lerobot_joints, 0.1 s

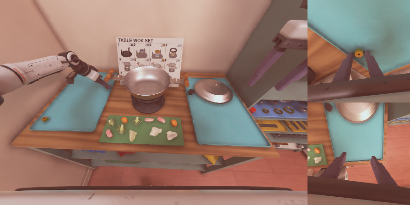R joints 117 67 -93 98 -76 110 -131, 419 -380 268, 0 0 -100, -27 -96 0, 74. L joints 86 39 -103 50 -71 53 -26, 686 324 30, 35 -23 -91, 54 84 0, 38. Torso joints 379. Base. Head 0 50. Camera 147 0 494, 64 0 -77, 0 -100 0
{"right_j1.pos": 117.3, "right_j2.pos": 66.9, "right_j3.pos": -92.8, "right_j4.pos": 98.0, "right_j5.pos": -75.8, "right_j6.pos": 110.3, "right_j7.pos": -130.9, "right_grip.pos": 58, "left_j1.pos": 86.3, "left_j2.pos": 38.5, "left_j3.pos": -103.2, "left_j4.pos": 50.2, "left_j5.pos": -70.9, "left_j6.pos": 53.4, "left_j7.pos": -26.3, "left_grip.pos": 30, "t1.pos": 379.3, "forward.pos": 0.0, "left.pos": 0.0, "turn_left.pos": 0.0, "pan.pos": 0.0, "tilt.pos": 50.0}

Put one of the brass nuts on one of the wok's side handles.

{"right_j1.pos": 117.3, "right_j2.pos": 66.9, "right_j3.pos": -92.8, "right_j4.pos": 98.0, "right_j5.pos": -75.8, "right_j6.pos": 110.3, "right_j7.pos": -130.9, "right_grip.pos": 58, "left_j1.pos": 86.3, "left_j2.pos": 38.6, "left_j3.pos": -103.2, "left_j4.pos": 50.2, "left_j5.pos": -70.9, "left_j6.pos": 53.4, "left_j7.pos": -26.3, "left_grip.pos": 1, "t1.pos": 379.3, "forward.pos": 0.0, "left.pos": 0.0, "turn_left.pos": 0.0, "pan.pos": 0.0, "tilt.pos": 50.0}
